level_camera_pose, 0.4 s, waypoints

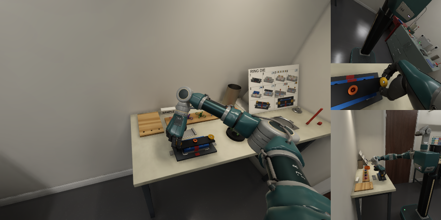R 60 478 361, 0 100 -1, -42 -1 -91, 26, tips 15 25 125, 24 66 126, 7 66 125, -10 40 66, -21 39 59. Base. Head -11 38. Camera 553, 0 62 79, 100 0 0
R515619340500600499458499409026t500500500i500500500m500500500r500500500l500500500 B500500500 E500500

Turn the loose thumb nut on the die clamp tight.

R515619340501600499412501453007t503526491i498486496m499488495r500500498l501500497 E501500
